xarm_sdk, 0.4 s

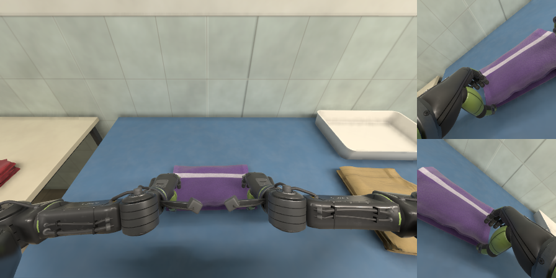R 384 -126 833, 14 5 -99, 99 0 14, 55, tips 15 12 124, 21 82 125, 4 82 125, -12 82 122, -28 85 109. L 379 104 835, 14 -6 -99, -99 -1 -14, 55, tips 15 -12 124, 21 -82 126, 4 -82 125, -13 -82 122, -27 -85 109. Base. Head 0 42. Camera 105 0 1329, 74 0 -67, 0 -100 0
right.set_servo_cartesian([383.8, -126.0, 833.1, 172.2, -3.1, 90.3])
right.set_gripper_position(487)
right.move_thumb(14.9, 11.8, 124.2)
right.move_index(21.0, 81.8, 125.2)
right.move_middle(3.8, 81.8, 125.2)
right.move_ring(-12.3, 82.2, 121.7)
right.move_little(-27.6, 84.7, 109.3)
left.set_servo_cartesian([379.2, 104.0, 835.1, -171.9, -3.2, -90.2])
left.set_gripper_position(488)
left.move_thumb(14.9, -11.8, 124.2)
left.move_index(20.8, -81.8, 125.8)
left.move_middle(4.1, -81.9, 125.4)
left.move_ring(-12.5, -82.2, 121.6)
left.move_little(-27.3, -84.6, 109.5)
base.move(0.0, 0.0, 0.0)
head.move(-0.1, 42.0)

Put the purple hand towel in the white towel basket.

right.set_servo_cartesian([382.0, -123.1, 805.3, 171.8, -3.1, 90.3])
right.set_gripper_position(488)
right.move_thumb(14.9, 11.7, 124.2)
right.move_index(20.9, 81.4, 125.2)
right.move_middle(3.6, 82.4, 125.2)
right.move_ring(-12.3, 82.4, 121.7)
right.move_little(-27.5, 84.7, 109.3)
left.set_servo_cartesian([377.8, 101.0, 806.8, -171.4, -2.9, -90.2])
left.move_thumb(15.0, -11.6, 124.2)
left.move_index(20.8, -82.0, 125.8)
left.move_middle(4.2, -81.4, 125.4)
left.move_ring(-12.5, -82.4, 121.6)
left.move_little(-27.3, -84.8, 109.4)
base.move(-0.2, 0.0, 0.0)
head.move(-0.1, 41.8)
